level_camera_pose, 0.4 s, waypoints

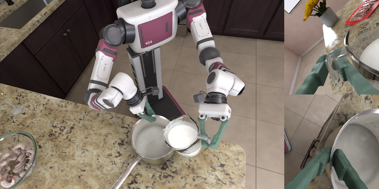R -42 656 349, 43 88 -19, -13 -15 -98, 2. L 132 535 186, -30 24 -92, -82 43 38, 5. Camera 739, -10 81 58, 99 13 0
R489664337543588481487485402002 L533634297470524408418543538005

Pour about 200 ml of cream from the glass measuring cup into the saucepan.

R489663338543588481487485402000 L534635297464527411410516541000
